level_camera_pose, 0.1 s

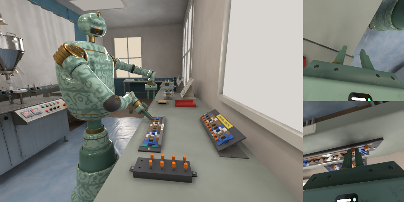R -12 336 973, 70 71 -10, 14 0 99, 11. L -7 245 1266, 0 100 1, -100 0 -7, 42. Base. Camera 365, 0 21 98, 100 2 0
R497584493570571490514500599011 L498561567500600501400500493042 B500500500

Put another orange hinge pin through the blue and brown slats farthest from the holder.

R498584493570571489515500599027 L498561566
